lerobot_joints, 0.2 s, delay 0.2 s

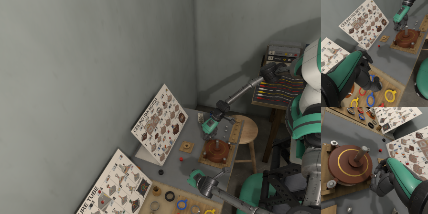R joints 48 36 -76 89 55 -40 -1, 461 -42 58, -1 -1 -100, 59 80 -2, 5, tips 18 33 106, 18 61 108, 7 44 65, -10 41 57, -22 41 52. L joints 73 88 -95 110 107 -36 -25, 400 319 188, -11 -14 -98, -82 58 1, 31, tips 16 -15 107, 16 -78 108, 6 -44 75, -10 -40 66, -22 -39 59. Torso joints 358. Base. Camera 238 836 1235, 37 -62 -70, -91 -39 -13
{"right_j1.pos": 47.6, "right_j2.pos": 36.0, "right_j3.pos": -76.4, "right_j4.pos": 89.2, "right_j5.pos": 55.2, "right_j6.pos": -40.3, "right_j7.pos": -0.6, "right_grip.pos": 5, "right_thumb_x.pos": 17.9, "right_thumb_y.pos": 32.8, "right_thumb_z.pos": 106.2, "right_index_x.pos": 18.1, "right_index_y.pos": 61.5, "right_index_z.pos": 108.4, "right_middle_x.pos": 6.8, "right_middle_y.pos": 44.1, "right_middle_z.pos": 65.3, "right_ring_x.pos": -10.1, "right_ring_y.pos": 41.4, "right_ring_z.pos": 57.4, "right_little_x.pos": -22.1, "right_little_y.pos": 40.8, "right_little_z.pos": 51.8, "left_j1.pos": 73.2, "left_j2.pos": 88.0, "left_j3.pos": -95.0, "left_j4.pos": 109.6, "left_j5.pos": 107.3, "left_j6.pos": -36.2, "left_j7.pos": -25.4, "left_grip.pos": 32, "left_thumb_x.pos": 15.7, "left_thumb_y.pos": -15.1, "left_thumb_z.pos": 107.2, "left_index_x.pos": 15.8, "left_index_y.pos": -78.5, "left_index_z.pos": 107.6, "left_middle_x.pos": 6.5, "left_middle_y.pos": -43.6, "left_middle_z.pos": 74.6, "left_ring_x.pos": -9.9, "left_ring_y.pos": -40.1, "left_ring_z.pos": 66.1, "left_little_x.pos": -21.5, "left_little_y.pos": -38.9, "left_little_z.pos": 59.4, "t1.pos": 358.2, "forward.pos": 0.0, "left.pos": 0.0, "turn_left.pos": 0.0}

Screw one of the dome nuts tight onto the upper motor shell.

{"right_j1.pos": 52.8, "right_j2.pos": 30.1, "right_j3.pos": -76.6, "right_j4.pos": 73.9, "right_j5.pos": 91.5, "right_j6.pos": -50.2, "right_j7.pos": -57.8, "right_grip.pos": 0, "right_thumb_x.pos": 17.7, "right_thumb_y.pos": 36.9, "right_thumb_z.pos": 106.2, "right_index_x.pos": 19.1, "right_index_y.pos": 55.5, "right_index_z.pos": 107.4, "right_middle_x.pos": 5.8, "right_middle_y.pos": 43.5, "right_middle_z.pos": 73.9, "right_ring_x.pos": -10.1, "right_ring_y.pos": 39.9, "right_ring_z.pos": 66.2, "right_little_x.pos": -20.8, "right_little_y.pos": 39.1, "right_little_z.pos": 60.0, "left_j1.pos": 73.2, "left_j2.pos": 88.0, "left_j3.pos": -95.0, "left_j4.pos": 109.6, "left_j5.pos": 107.3, "left_j6.pos": -36.2, "left_j7.pos": -25.4, "left_grip.pos": 33, "left_thumb_x.pos": 15.8, "left_thumb_y.pos": -15.2, "left_thumb_z.pos": 108.0, "left_index_x.pos": 15.7, "left_index_y.pos": -78.3, "left_index_z.pos": 108.4, "left_middle_x.pos": 5.7, "left_middle_y.pos": -44.1, "left_middle_z.pos": 74.6, "left_ring_x.pos": -10.0, "left_ring_y.pos": -40.2, "left_ring_z.pos": 65.7, "left_little_x.pos": -21.3, "left_little_y.pos": -38.9, "left_little_z.pos": 59.4, "t1.pos": 358.2, "forward.pos": 0.0, "left.pos": -0.1, "turn_left.pos": 0.0}
